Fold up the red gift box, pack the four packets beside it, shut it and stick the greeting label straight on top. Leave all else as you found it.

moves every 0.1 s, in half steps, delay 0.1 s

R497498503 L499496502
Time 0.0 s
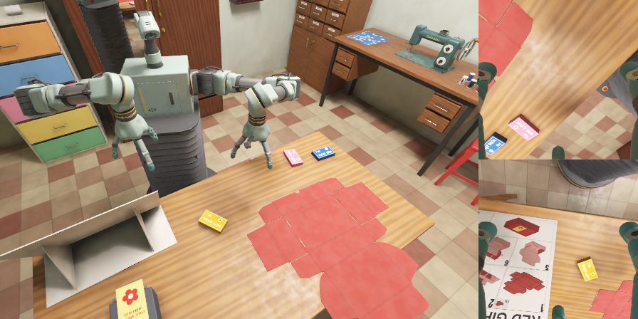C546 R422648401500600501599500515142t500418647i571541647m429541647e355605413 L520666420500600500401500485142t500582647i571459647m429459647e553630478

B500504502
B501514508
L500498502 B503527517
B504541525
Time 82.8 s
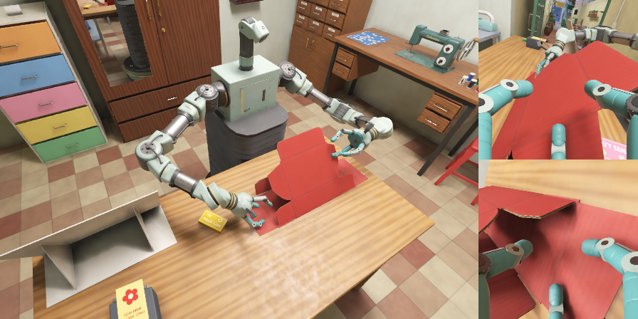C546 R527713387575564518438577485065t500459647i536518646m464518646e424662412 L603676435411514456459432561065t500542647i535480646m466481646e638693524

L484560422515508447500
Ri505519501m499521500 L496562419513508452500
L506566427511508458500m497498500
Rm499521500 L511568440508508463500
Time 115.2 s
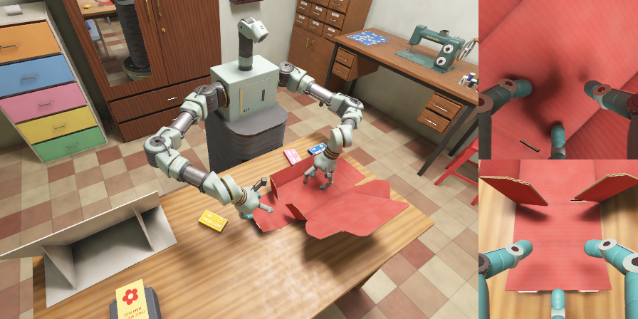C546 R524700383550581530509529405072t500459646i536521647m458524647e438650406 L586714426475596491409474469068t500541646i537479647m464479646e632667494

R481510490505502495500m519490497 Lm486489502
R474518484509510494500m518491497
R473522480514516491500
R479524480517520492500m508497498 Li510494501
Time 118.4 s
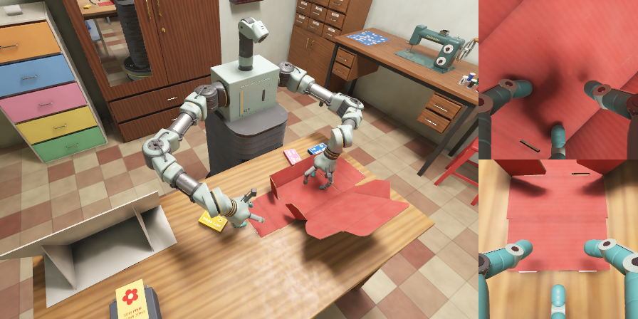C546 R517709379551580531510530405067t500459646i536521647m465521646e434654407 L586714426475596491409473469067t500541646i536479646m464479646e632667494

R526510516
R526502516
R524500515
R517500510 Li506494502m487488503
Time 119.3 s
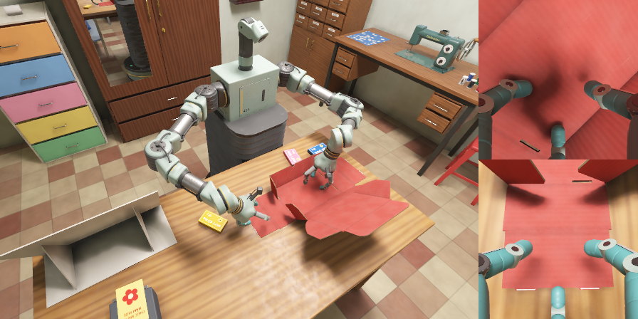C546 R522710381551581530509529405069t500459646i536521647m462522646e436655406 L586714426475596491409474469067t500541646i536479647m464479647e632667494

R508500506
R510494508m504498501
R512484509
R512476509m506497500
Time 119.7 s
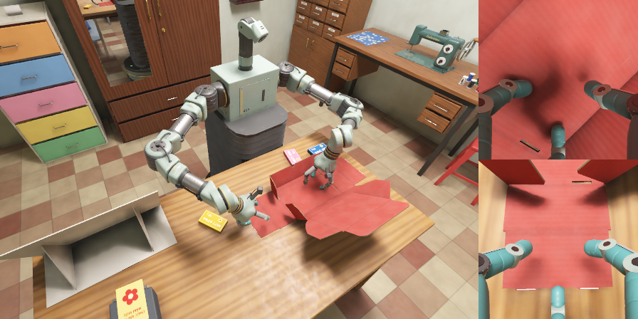C546 R522710382551581530509529405069t500459646i536521647m461522648e437655406 L586714426475596491409474469067t500541646i536479647m464479647e632667494

R514468509
R517460510m510494499 Li506495501
R519458512m512493498 Lm488489502
R524458515m514493498
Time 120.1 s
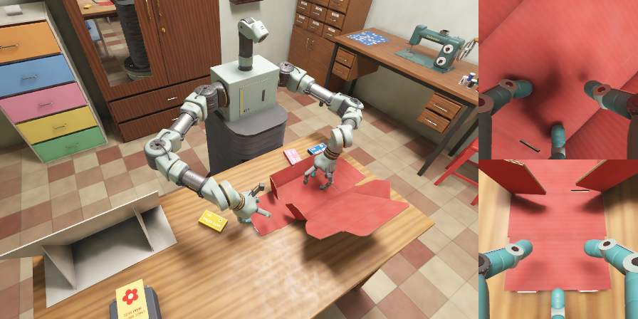C546 R523705382551581530509529405073t500459646i536521647m457525648e437653406 L586714426475596491409474469067t500541646i536479647m464479647e632667494

R522466515m516492497
Rm518491497
R505492505m519490497 Li505496501
R488504494505500497500m519490497
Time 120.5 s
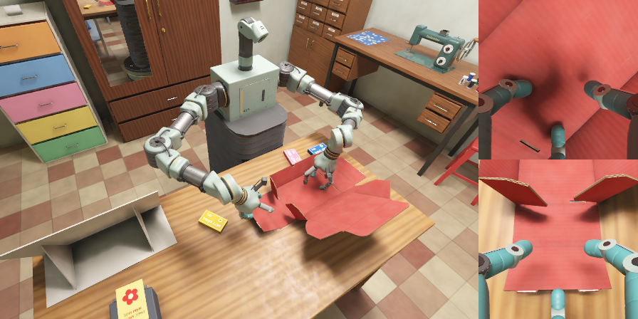C546 R525700383550581529509529405071t500459646i536521647m458524647e438650406 L586714426475596491409474469067t500541646i536479647m464479647e632667494

R478512487507504494500m519490497e489508505
R473520482512512491500 Lm489489502
R477524479514518491500
R481528482519522492500m506498499
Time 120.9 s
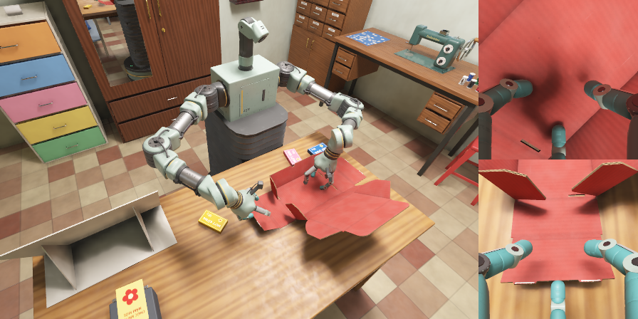C546 R521702381553579531506533406060t500459646i536521647m473516645e436651406 L587714426475596491409473469067t500541646i536480646m464480647e632667494

R486526483517524492500m502500500
R488528484517524494500m491505502 Lm489488501
R491526486516522496500m488506502
R495524489514522497500m490505502
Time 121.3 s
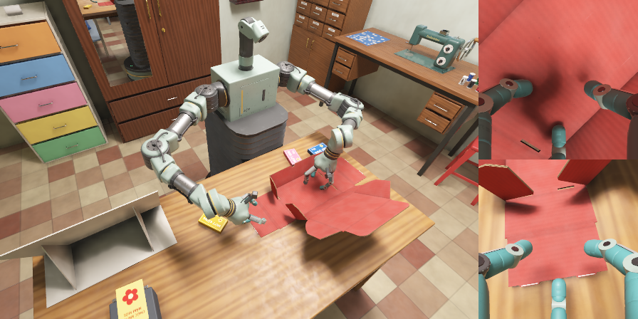C546 R519706378560573531496542409061t500459646i536521647m473517645e433655408 L587714426475596491409473469067t500541646i536480646m464480646e632667494

R496520493510516498500m494503501 Li504495502m489487502
R499510496506510499500
hold
Li504495502
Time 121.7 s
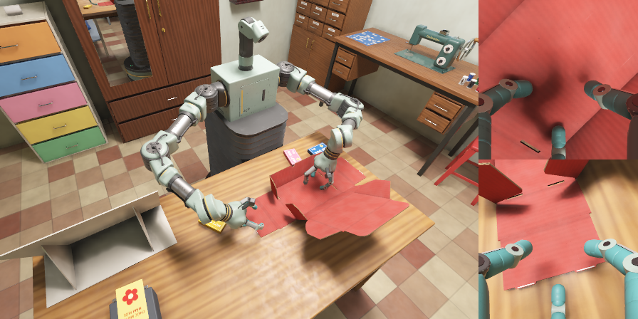C546 R518710376564571530488547413067t500459646i536521647m465521647e432658408 L587714426475596491409473469067t500541646i536479646m463479646e632667494

hold
Lm490487503
R500498502
R501498504494494501500
R499496506491486504500
R500494508485480506500
R500494508483476506500
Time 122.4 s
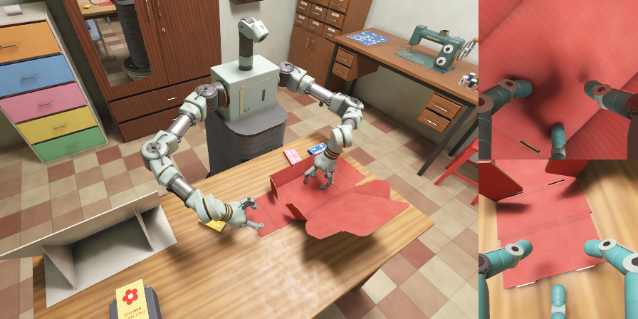C546 R518710376563572530490545411067t500459646i536521647m465521647e432657408 L587714426475596491409473469067t500541646i536479647m464479646e632667494

R498494509483476506500 Lm490487503
R498494509483476506500
R498494509485476506500 Lm491487503
R500496508485478506500
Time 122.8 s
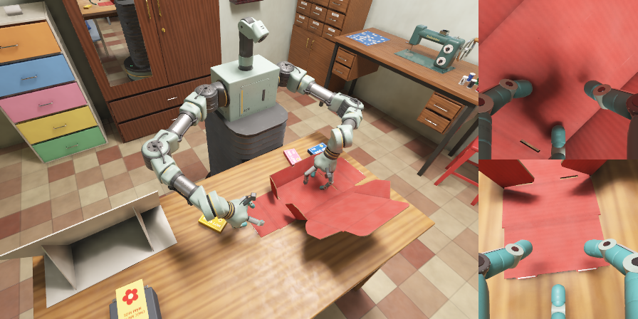C546 R517709378556577531501536407067t500459646i536521647m465521647e433655407 L587714426475596491409473469067t500541646i536479647m464479647e632667494

hold
hold
hold
Li503495501
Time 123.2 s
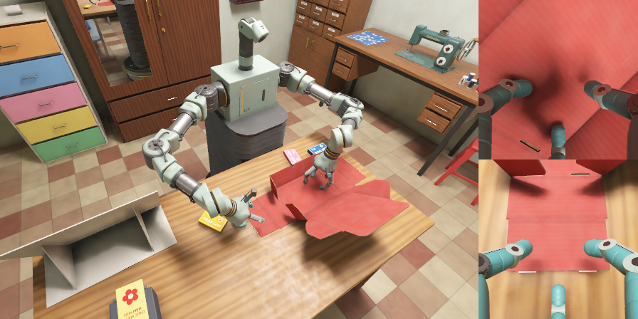C546 R517709378552580531510530405067t500459646i536521647m465521647e434654407 L587714426475596491409473469067t500541646i536479647m464479647e632667494

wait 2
R510506506
R517514510
R524514515
R526508516
R526502516 Li502495501
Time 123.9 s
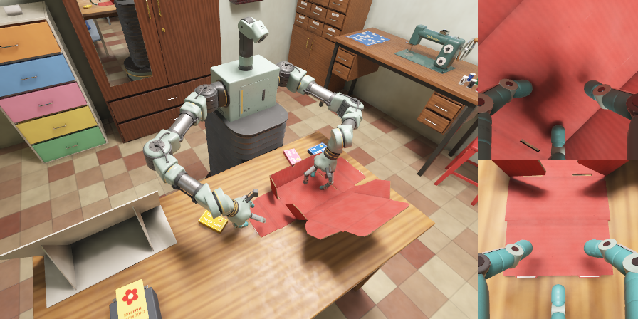C546 R519711380551580531510530405067t500459646i536521647m465521646e435655407 L587714426475596491409473469067t500541646i536479647m464479647e632667494

R524502515
R517502510 Lm491487502
hold
hold
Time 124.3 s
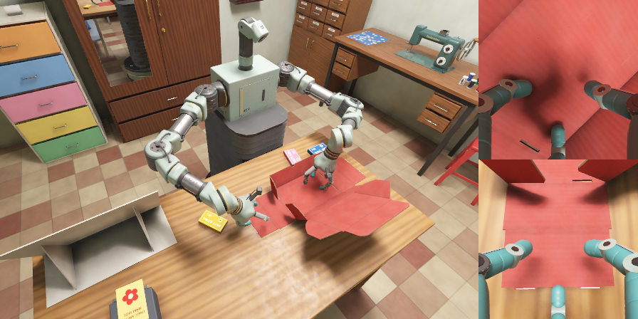C546 R521711381551580530509530405068t500459646i536521647m463521646e436655406 L586714426475596491409474469068t500541646i536479647m464479647e632667494

Lm491488502
Rm502499501 Li502496501
hold
R510500506m503498502
R510492508
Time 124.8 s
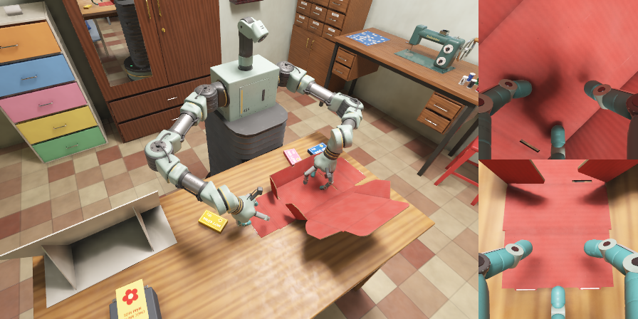C546 R522711381551581530509530405068t500459646i536521647m462522646e437655406 L586714426475596491409474469068t500541646i536479647m464479647e632667494

R512484509 Li501497501m491489502
R512476509m505498501
R514468509m507496500
R517460510m510494499
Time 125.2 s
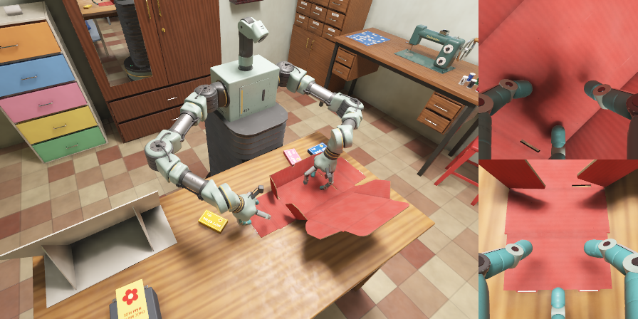C546 R523708382551581530509530405072t500459646i536521647m458524648e437654406 L587714426475596491409474469067t500541646i536479646m463479647e632667494

R520458514m512493498
R524456515m514492498
R522466515m516491497
R519478512m517490497 Lm492489502
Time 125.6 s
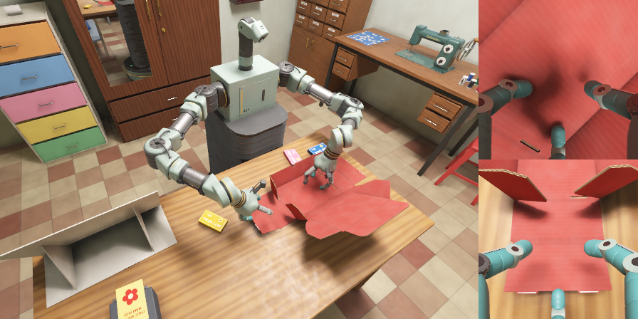C546 R524702383551581530509530405073t500459646i536521647m457525648e437652406 L587714426475596491409474469067t500541646i536479647m464479647e632667494

R505492505m518490497
R488504494503500497500m517491497e495500503
R476512485507504494500m516492498
R473520480513512493500
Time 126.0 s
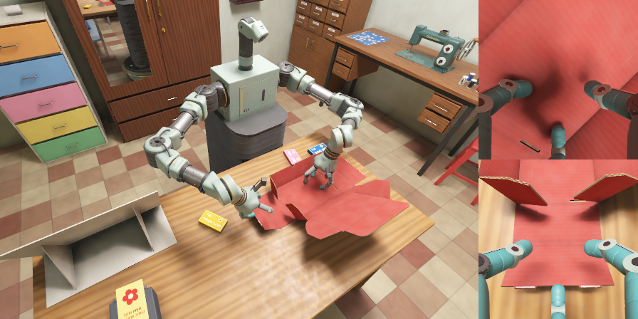C546 R524700383551581530509530405064t500459646i536521647m468519645e437650406 L587714426475596491409474469067t500541646i536479646m464479646e632667494

R477522479517518492500m507496499
R481526480517522492500m503499500 Lm492488502
R486526483517524492500m500501500
R488526484515524494500m497502501 Lm493488502
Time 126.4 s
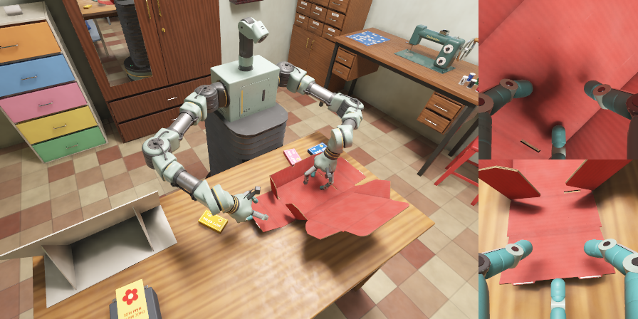C546 R520704379557576532501538407059t500459646i536521647m474515645e435653407 L587714426475596491409473469067t500541646i536480646m464480646e632667494

R491526488516522496500m493504501
R493524489514520497500m491505501
R496520493510516498500m493504501
R499512496506512499500m495502501
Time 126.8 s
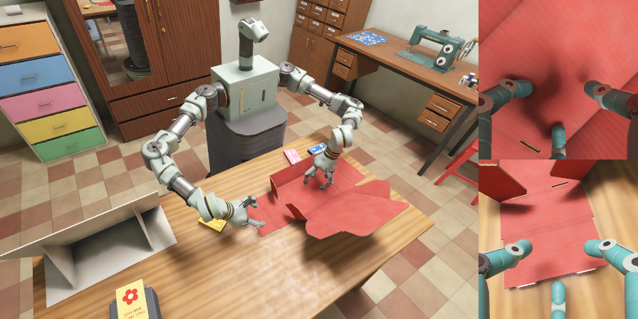C546 R518709377562572531491546412064t500459646i536521647m468519646e433657408 L587714426475596491409473469067t500541646i536480646m464480646e632667494

hold
hold
hold
R503500503496492501500 Li501496502
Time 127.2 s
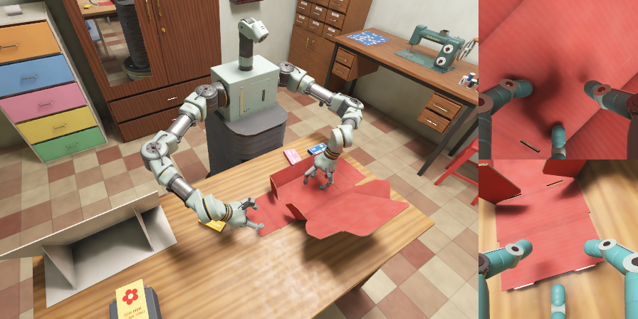C546 R518710376564571529487547413066t500459646i536521647m465520647e432658408 L587714426475596491409473469067t500541646i536479646m464480646e632667494

R504500507492486502500m499501500 Lm493488503
R507500511487482505500
R507500513485480506500
R509502512485480506500 Li501496501m494487502
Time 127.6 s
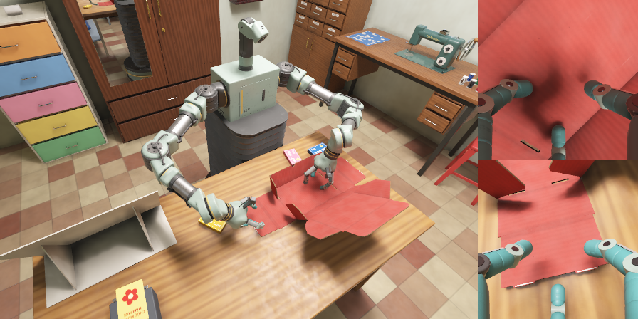C546 R518710377561573530493543410066t500459646i536521647m465520646e433657408 L587714426475596491409474469067t500541646i536479647m464479647e632667494

R509502510487480505500m498501500
R509502512487480505500
R507502513487480505500
R509502514489482505500 Li500496501
